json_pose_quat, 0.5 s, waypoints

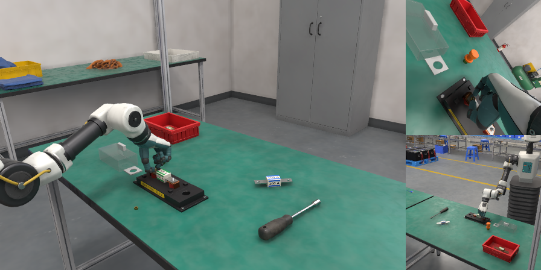R 600 -302 41, -4 -13 -99, 100 8 -5, 3, tips 17 34 106, 18 61 108, 6 44 70, -10 40 62, -21 39 56. Base. Camera -122 -950 513, 78 51 -35, 53 -84 -4
{"arm": {"position": [0.600, -0.302, 0.041], "rotation": [0.030, 0.675, 0.734, -0.064], "gripper": 0.003, "thumb": [0.017, 0.034, 0.106], "index": [0.018, 0.061, 0.108], "middle": [0.006, 0.044, 0.070], "ring": [-0.010, 0.040, 0.062], "little": [-0.021, 0.039, 0.056]}, "base": [0.000, 0.000, 0.000]}

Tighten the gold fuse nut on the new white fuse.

{"arm": {"position": [0.603, -0.301, 0.042], "rotation": [0.011, 0.407, 0.911, -0.065], "gripper": 0.000, "thumb": [0.018, 0.041, 0.104], "index": [0.020, 0.052, 0.105], "middle": [0.006, 0.044, 0.072], "ring": [-0.010, 0.040, 0.064], "little": [-0.021, 0.039, 0.057]}}
